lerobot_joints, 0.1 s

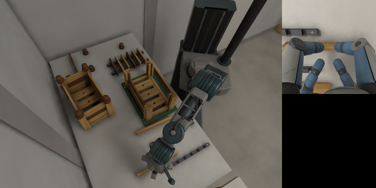R joints -6 34 41 71 0 69 71, 645 -205 78, -1 1 -100, -15 -99 0, 36, tips 0 -27 157, 28 0 158, 0 27 157, -28 0 157. Torso joints 587. Base. Camera 809 -260 979, -51 -7 -86, -15 99 1
{"j1.pos": -5.8, "j2.pos": 33.7, "j3.pos": 40.7, "j4.pos": 71.3, "j5.pos": -0.1, "j6.pos": 68.6, "j7.pos": 70.5, "grip.pos": 22, "thumb_x.pos": 0.0, "thumb_y.pos": -27.2, "thumb_z.pos": 156.9, "index_x.pos": 27.6, "index_y.pos": 0.0, "index_z.pos": 157.7, "middle_x.pos": 0.0, "middle_y.pos": 27.4, "middle_z.pos": 157.2, "ring_x.pos": -27.9, "ring_y.pos": 0.0, "ring_z.pos": 157.2, "t1.pos": 587.4, "forward.pos": 0.0, "left.pos": 0.0, "turn_left.pos": 0.0}

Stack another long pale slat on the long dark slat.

{"j1.pos": -6.2, "j2.pos": 34.1, "j3.pos": 40.8, "j4.pos": 72.2, "j5.pos": 0.3, "j6.pos": 67.0, "j7.pos": 70.3, "grip.pos": 22, "thumb_x.pos": 0.0, "thumb_y.pos": -27.2, "thumb_z.pos": 157.0, "index_x.pos": 28.2, "index_y.pos": 0.0, "index_z.pos": 157.9, "middle_x.pos": 0.0, "middle_y.pos": 27.4, "middle_z.pos": 156.8, "ring_x.pos": -27.8, "ring_y.pos": 0.0, "ring_z.pos": 157.3, "t1.pos": 587.4, "forward.pos": 0.1, "left.pos": 0.0, "turn_left.pos": 0.0}
